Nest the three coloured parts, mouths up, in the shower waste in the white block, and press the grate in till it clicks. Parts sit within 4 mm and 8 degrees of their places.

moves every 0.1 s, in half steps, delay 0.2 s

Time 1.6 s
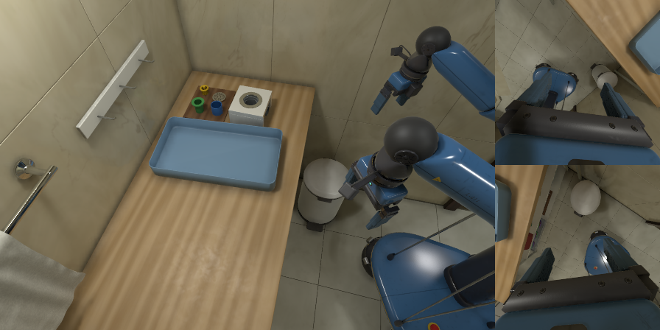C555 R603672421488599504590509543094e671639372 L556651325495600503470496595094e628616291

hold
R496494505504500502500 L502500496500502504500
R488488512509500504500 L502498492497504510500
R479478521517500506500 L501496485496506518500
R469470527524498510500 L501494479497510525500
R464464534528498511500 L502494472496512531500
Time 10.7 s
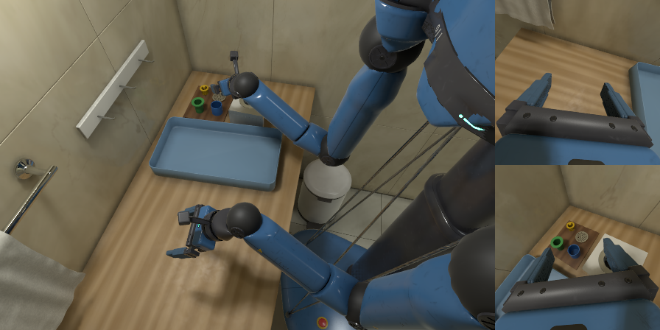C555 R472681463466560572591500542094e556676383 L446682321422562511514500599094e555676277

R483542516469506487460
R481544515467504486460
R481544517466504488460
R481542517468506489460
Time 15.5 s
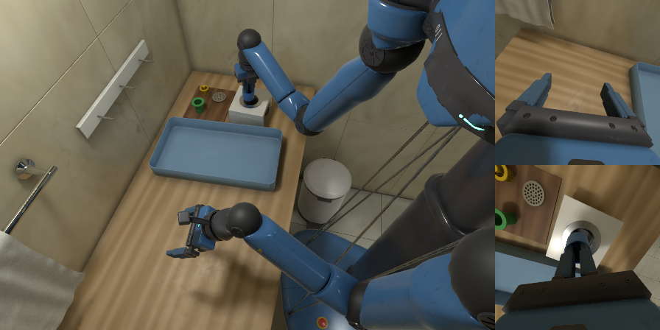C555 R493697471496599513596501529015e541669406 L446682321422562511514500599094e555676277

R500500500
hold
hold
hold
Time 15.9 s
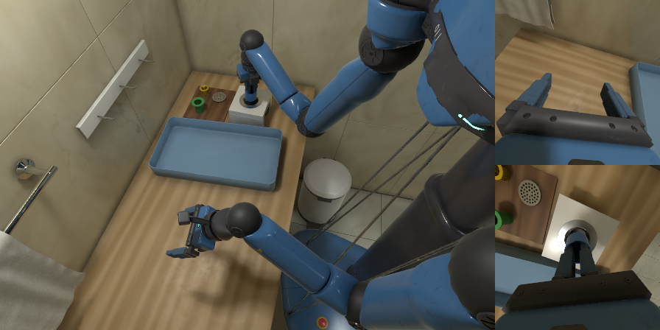C555 R494698471496599513596500529015e543670405 L446682321422562511514500599094e555676277

R500500500
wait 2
R500514500498500499500
R499528502496500500500
R501534503492500498500
R501536503488500497500
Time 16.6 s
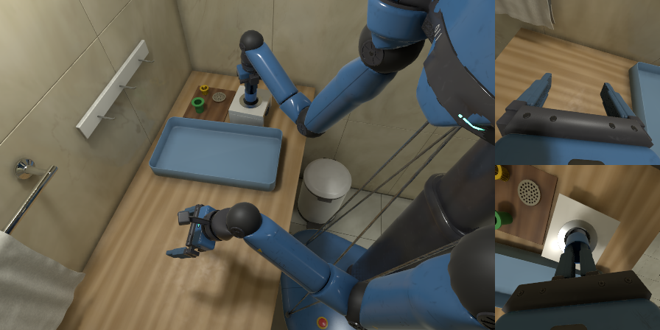C555 R494699471497599513596500529015e543670405 L446682321422562511514500599094e555676277

R498536504487500496500
R498534504488500497500
R499534502492500498500
R500534500496500498500
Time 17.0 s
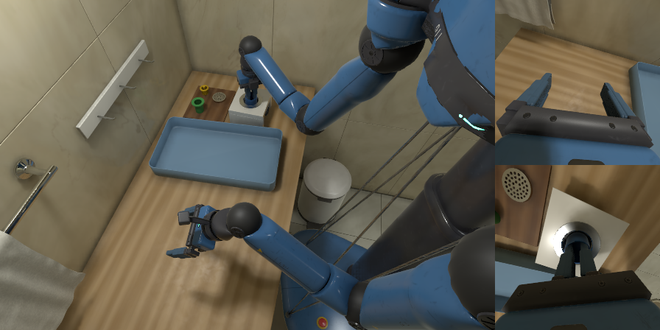C555 R494707471499600504596500529015e542669407 L446682321422562511514500599094e555676277

R500534500498500499500
R500534500
R502530501
R502524501500500500493
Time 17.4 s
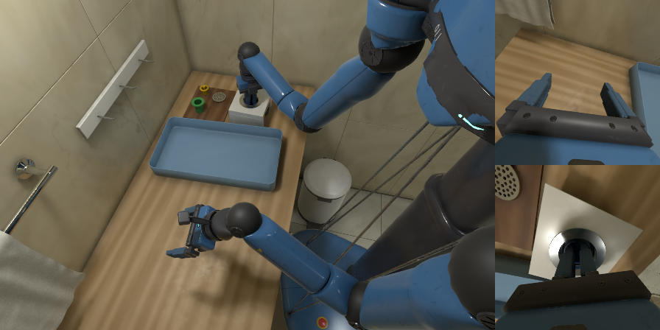C555 R494715472500600500596500529015e541669409 L446682321422562511514500599094e555676277

R500514500
hold
hold
hold
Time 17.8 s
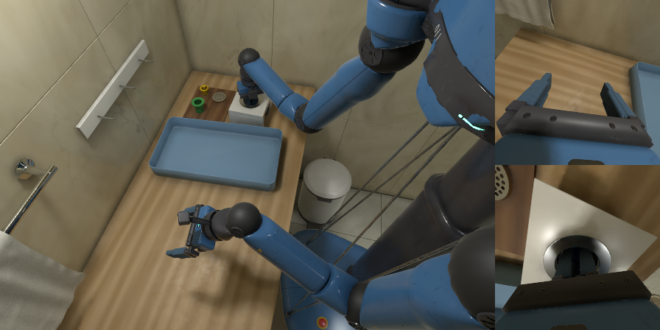C555 R494721472501600500596500529015e541669408 L446682321422562511514500599094e555676277

hold
hold
hold
hold
hold
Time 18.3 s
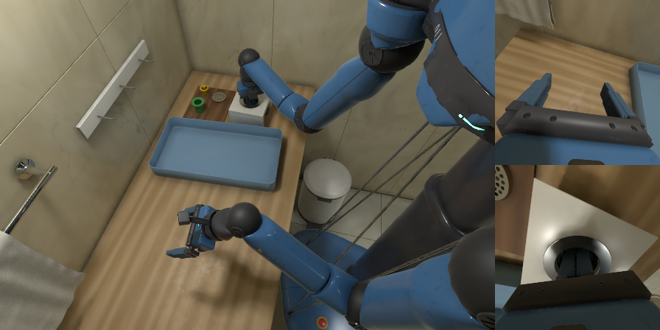C555 R494721472500600500596500529006e541669408 L446682321422562511514500599094e555676277

R500480500
R500458500502500501500
R500436500510500503500
R500426500519500507504
R491436500526496510504
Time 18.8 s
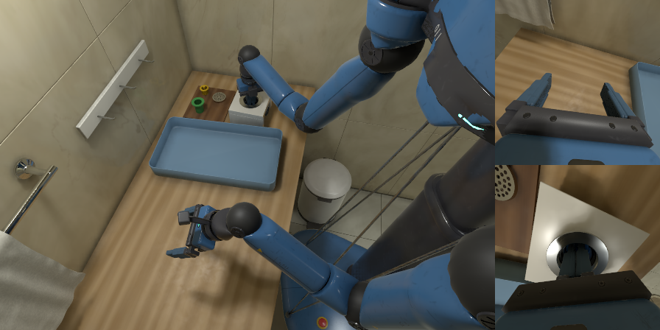C555 R494716472500600500596500529006e541669408 L446682321422562511514500599094e555676277

R478452500529494509504
R447472503531492510503
R417490507530492512500
R403502509527492513500
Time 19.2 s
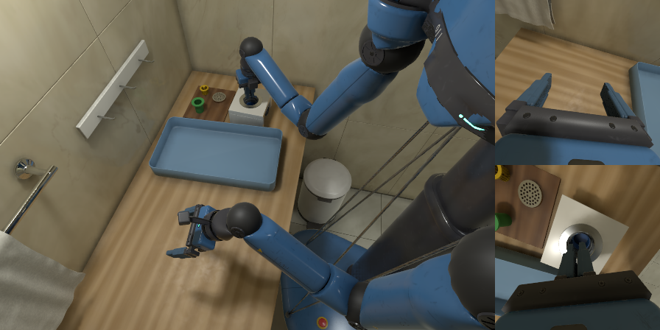C555 R492702472493598519595501531009e543671403 L446682321422562511514500599094e555676277

R398506509527492513500
R399506507530492512500
R399506507531490513503
R399508507531490515503
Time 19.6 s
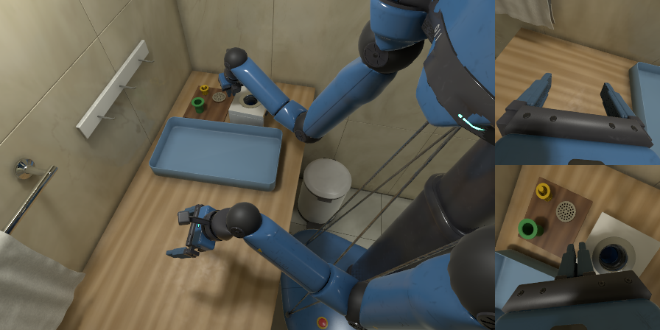C555 R472702474483591538593502537009e539671400 L446682321422562511514500599094e555676277

R402512506529492514503
R415518506528492511496
R436522504528492511500
R463520502522494510500
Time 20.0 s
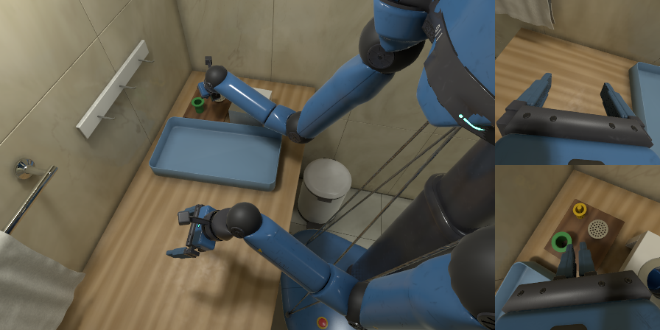C555 R449704475472578556590501544012e532669399 L446682321422562511514500599094e555676277

R487514498514496507500
R500508500509498504500
hold
R500500500
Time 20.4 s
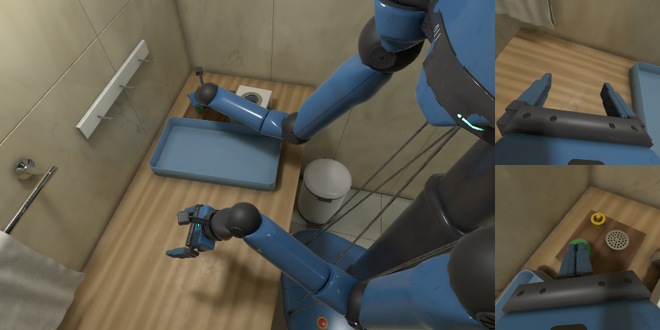C555 R440708476464566567588500548004e531669397 L446682321422562511514500599094e555676277

hold
hold
hold
hold
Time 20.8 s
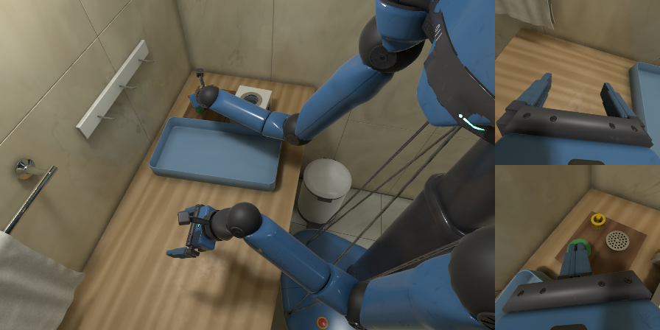C555 R440708476463564568588500548004e531669397 L446682321422562511514500599094e555676277

hold
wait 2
R496508509
R490516520
R490518520
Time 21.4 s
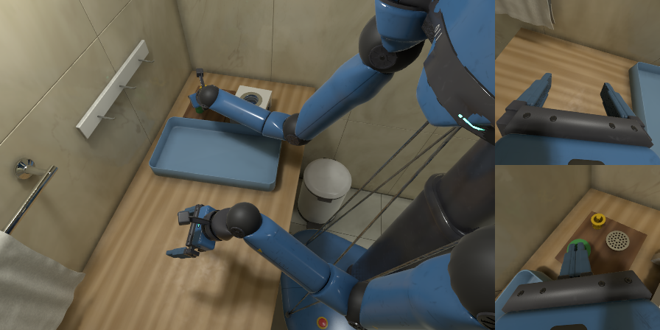C555 R440709476463564567588500548004e531669397 L446682321422562511514500599094e555676277

R493518514
R496518509
R498514504500498500512
R500510500
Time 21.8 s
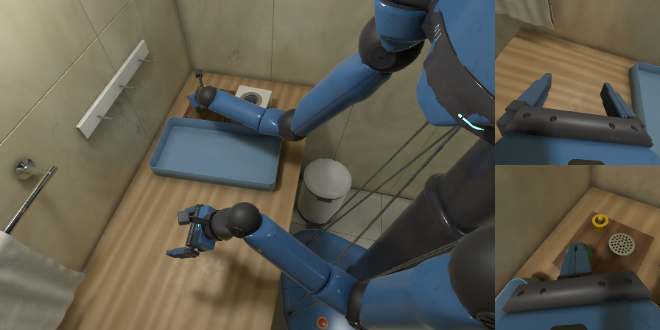C555 R438713480463564568588500548004e528667399 L446682321422562511514500599094e555676277

R501506498
hold
hold
hold
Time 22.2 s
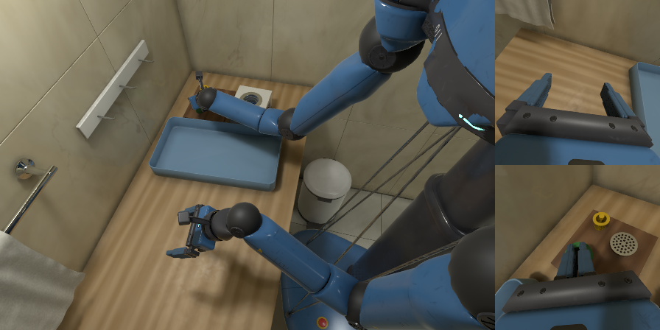C555 R438715480463564567587500549011e527666400 L446682321422562511514500599094e555676277

hold
R506484496500502500500
R513464491
R528444478499506502500
R543436465499510502500
R555434460500512500500
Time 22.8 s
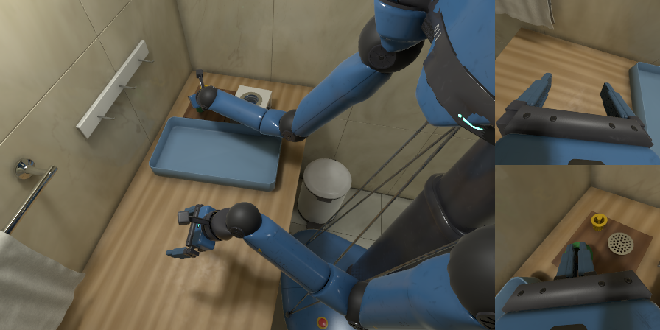C555 R439711479464564568588500548011e529668399 L446682321422562511514500599094e555676277

R563434462501512498500
R576444468500514500500
R586460477500514500500
R595476488501514498500
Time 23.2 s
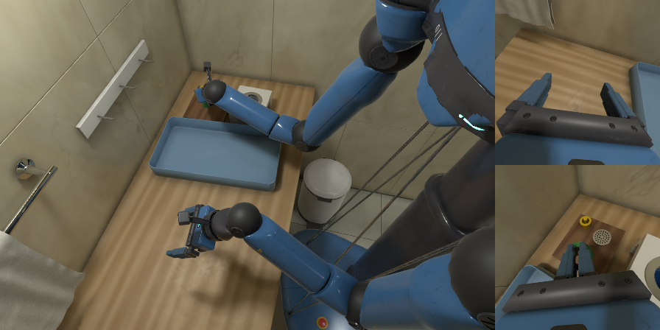C555 R451697471469564570591500541011e538672392 L446682321422562511514500599094e555676277

R600490495501514498500
R598500500500512500500
R589504505500512500500
R567504504500510500500
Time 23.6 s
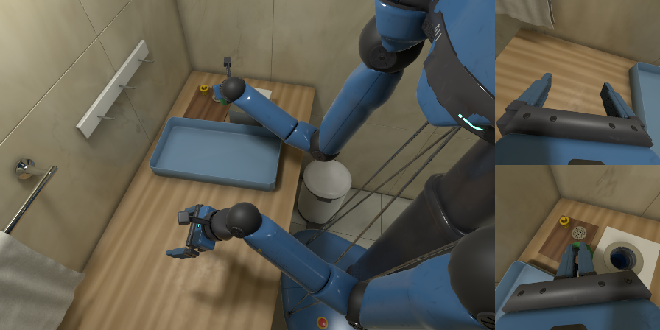C555 R471691467476564573595500531011e551676385 L446682321422562511514500599094e555676277

R546504502500506500500
R523502502
hold
hold
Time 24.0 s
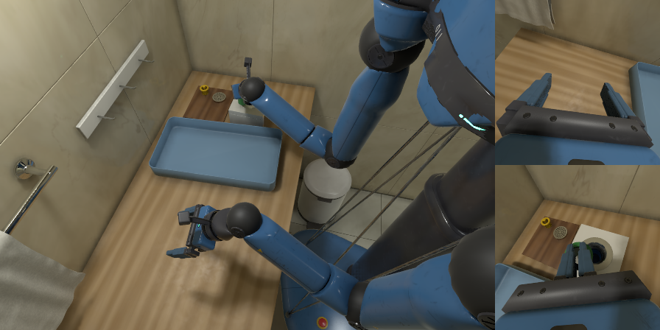C555 R487692467481564574597501525011e561677380 L446682321422562511514500599094e555676277

hold
R500500500
hold
hold
R512504512
